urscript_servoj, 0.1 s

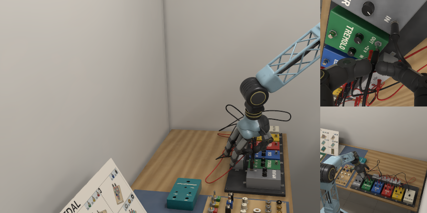R joints 1 6 16 124 -26 55 -4, 543 28 111, 7 -33 -94, 82 56 -13, 4, tips 0 -15 159, 30 95 176, 0 13 160, -30 94 176. Torso joints 320. Base. Camera 241 1500 722, 41 -87 -27, -91 -41 -5
servoj([0.0147, 0.1081, 0.2816, 2.1564, -0.4605, 0.9519, -0.0752])
rq_move(248)
set_thumb([0.000, -0.015, 0.159])
set_index([0.030, 0.095, 0.176])
set_middle([0.000, 0.013, 0.160])
set_ring([-0.030, 0.094, 0.176])
set_torso([0.320])
set_base([0.000, 0.000, 0.0000])

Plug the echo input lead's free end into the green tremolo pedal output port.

servoj([0.0146, 0.1089, 0.2816, 2.1565, -0.4601, 0.9505, -0.0747])
rq_move(255)
set_thumb([0.000, 0.000, 0.149])
set_middle([0.000, -0.008, 0.147])
set_base([0.000, 0.000, 0.0002])
